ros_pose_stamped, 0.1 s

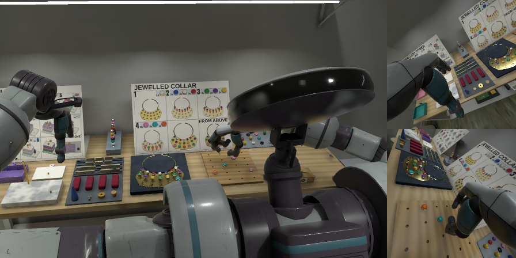R 783 -62 54, 4 6 -100, 62 78 7, 13, tips 24 34 133, 26 82 136, 8 54 93. L 603 495 252, 0 0 -100, -100 0 0, 119, tips 21 14 152, 30 -130 154, 6 -130 154. Base. Camera -352 283 795, 87 -17 -47, -18 -98 2
right_pose: {position: {x: 0.7827, y: -0.0621, z: 0.0538}, orientation: {x: 0.327, y: 0.944, z: 0.036, w: 0.009}}
right_gripper: {position: 0.0134}
right_thumb: {thumb_x: 0.0239, thumb_y: 0.0343, thumb_z: 0.1335}
right_index: {index_x: 0.0256, index_y: 0.0824, index_z: 0.1356}
right_middle: {middle_x: 0.0084, middle_y: 0.0539, middle_z: 0.0926}
left_pose: {position: {x: 0.6030, y: 0.4950, z: 0.2515}, orientation: {x: 0.707, y: -0.707, z: 0.000, w: 0.000}}
left_gripper: {position: 0.1190}
left_thumb: {thumb_x: 0.0214, thumb_y: 0.0135, thumb_z: 0.1519}
left_index: {index_x: 0.0299, index_y: -0.1296, index_z: 0.1536}
left_middle: {middle_x: 0.0058, middle_y: -0.1301, middle_z: 0.1545}
base: {forward: 0.0000, left: 0.0000, turn_left: 0.000}

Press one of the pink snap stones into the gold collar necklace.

right_pose: {position: {x: 0.7996, y: -0.0981, z: 0.0468}, orientation: {x: 0.339, y: 0.940, z: 0.032, w: 0.011}}
right_gripper: {position: 0.0136}
right_thumb: {thumb_x: 0.0240, thumb_y: 0.0338, thumb_z: 0.1335}
right_index: {index_x: 0.0256, index_y: 0.0824, index_z: 0.1355}
right_middle: {middle_x: 0.0084, middle_y: 0.0539, middle_z: 0.0928}
left_pose: {position: {x: 0.6028, y: 0.4951, z: 0.2515}, orientation: {x: 0.708, y: -0.707, z: 0.000, w: 0.000}}
base: {forward: 0.0002, left: -0.0001, turn_left: 0.000}
